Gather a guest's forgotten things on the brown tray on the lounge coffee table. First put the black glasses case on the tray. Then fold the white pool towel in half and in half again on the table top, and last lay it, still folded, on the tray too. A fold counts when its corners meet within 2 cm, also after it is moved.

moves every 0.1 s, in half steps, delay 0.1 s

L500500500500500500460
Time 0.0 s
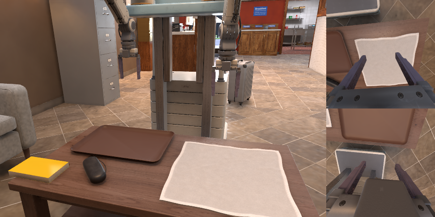C518 R459555549500600500404500528080e441431510 L563563487500600500596500472080e563426477

R496494486500498500500 L507494498500506500460
R492484464500492500500 L517484496500514500460
R485472436500486500500 L532470494500526500483
R481464413500480500500 L543458490500536500500
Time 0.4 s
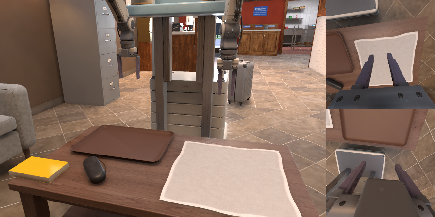C518 R458553545500600500403500526080e442428510 L564561487500600500594500467028e564425478

R477458399500478500500 L550452489500542500500
R477454394500478500500 L553450486500546500500
R475454392500478500500 L554450487500546500500
R475454392500476500500 L554450487500546500500
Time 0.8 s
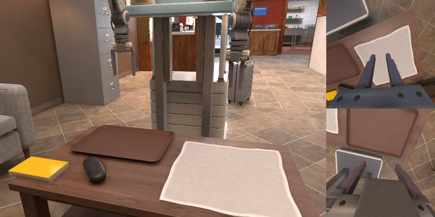C518 R454546528500600500401500513080e448412513 L573553485500600500583500444028e573417480

R475454392500476500500 L553450488500546500500
R475454392500476500500 L553450488500546500500
R475454392500478500500 L553450488500546500500
R475454392500478500500 L554450487501544499500
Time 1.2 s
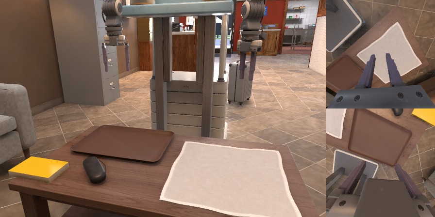C518 R449536506500600500400500496080e453400517 L584543482499600500560500420028e583406487

R475454392500478500500 L553450486501544499500
R475454392500476500500 L553450486500544500500
R475454392500476500500 L553450486500546500500
R475454392500476500500 L554448487499546501500
